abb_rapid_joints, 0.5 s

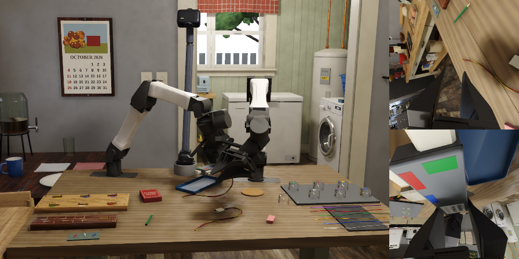R joints 69 32 73 59 59 -67, 176 150 88, -39 40 -83, -65 -76 -6, 44. L joints 2 11 106 20 55 59, 483 158 143, 53 -59 -61, -44 43 -79, 33. Camera 1764 222 537, -98 -10 -19, -10 99 0
T_ROB_R: MoveAbsJ [69.1,31.9,72.9,59.1,59.5,-67.0], vmax, fine, tool0;
T_ROB_R: g_MoveTo 44.4;
T_ROB_L: MoveAbsJ [1.9,11.4,106.5,20.5,55.2,59.3], vmax, fine, tool0;
T_ROB_L: g_MoveTo 33.5;

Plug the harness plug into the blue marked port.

T_ROB_R: MoveAbsJ [71.4,28.9,85.8,57.6,58.9,-71.9], vmax, fine, tool0;
T_ROB_R: g_MoveTo 34.4;
T_ROB_L: MoveAbsJ [1.9,11.9,106.0,21.1,55.6,58.9], vmax, fine, tool0;
